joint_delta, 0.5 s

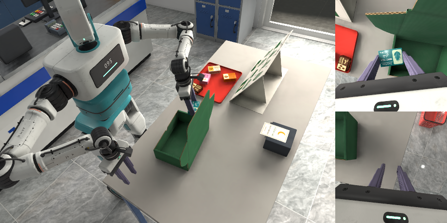R joints 95 75 -102 131 77 -78 58, 376 -298 922, 18 0 -98, 0 -100 0, 40. L joints 79 37 -82 111 70 -94 91, 462 148 924, 20 6 -98, 32 -95 0, 72. Torso joints 383. Base. Camera 814 -559 1818, -39 53 -75, 88 47 -12

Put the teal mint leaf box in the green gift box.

R501500501501501499501500 L503366467370467563341487 B500500500
